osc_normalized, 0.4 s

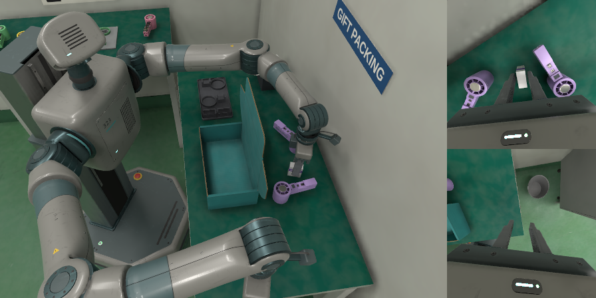R 668 -365 210, 0 0 -100, 15 -99 0, 44. L 719 109 42, 0 0 -100, 9 -100 0, 35. Base. Camera 661 -567 977, -18 58 -80, 95 30 0

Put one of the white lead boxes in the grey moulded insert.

[0.000, 0.000, 0.000, 0.000, 0.000, 0.000, 0.31, 0.000, 0.002, -0.004, 0.003, 0.003, 0.000, 0.55, 0.000, 0.000, 0.000]
